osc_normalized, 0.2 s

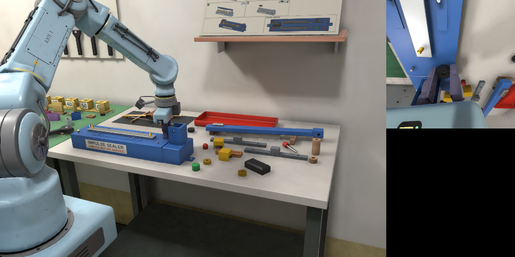R 592 -6 66, 0 1 -100, 96 27 0, 24. Base. Camera -286 -529 454, 84 41 -35, 42 -90 -5

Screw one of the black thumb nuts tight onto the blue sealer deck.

[0.002, -0.030, 0.000, 0.001, -0.001, -0.660, 0.55, 0.000, 0.000, 0.000]
